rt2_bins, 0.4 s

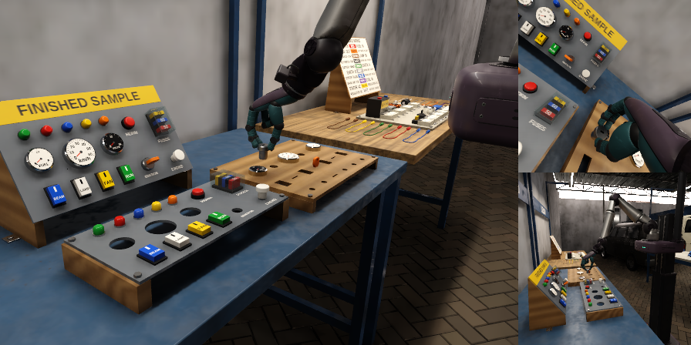R 551 -52 95, 4 0 -100, 100 0 4, 21, tips 15 28 124, 24 64 125, 6 65 125, -10 42 56, -22 41 51. Base. Camera 58 682 335, 53 -78 -33, -82 -57 4

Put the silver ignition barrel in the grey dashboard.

0 102 196 128 128 128 128 238 128 128 128 128 128 128 128 128 128 128 128 128 128 128 128 128 128 128
